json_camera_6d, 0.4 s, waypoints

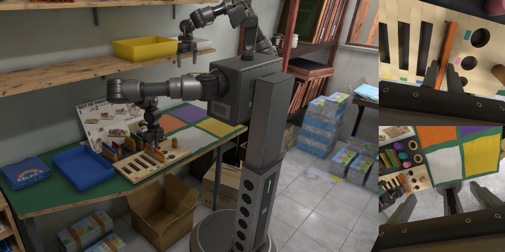R -14 -364 1601, -2 89 46, 72 -30 62, 110. L -195 129 1526, -2 89 45, 71 -31 64, 20. Base. Camera 895, 2 -89 -46
{"right": {"position": [-0.014, -0.364, 1.601], "rotation": [-0.690, -0.342, 0.638, 0.724, -0.302, 0.621], "gripper": 0.110}, "left": {"position": [-0.195, 0.129, 1.526], "rotation": [-0.707, -0.332, 0.624, 0.707, -0.308, 0.637], "gripper": 0.020}, "base": [0.000, 0.000, 0.000]}

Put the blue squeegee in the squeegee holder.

{"right": {"position": [-0.014, -0.363, 1.601], "rotation": [-0.690, -0.342, 0.638, 0.724, -0.301, 0.621], "gripper": 0.110}, "left": {"position": [-0.195, 0.123, 1.523], "rotation": [-0.707, -0.332, 0.625, 0.707, -0.308, 0.636], "gripper": 0.026}, "base": [0.000, 0.000, 0.000]}
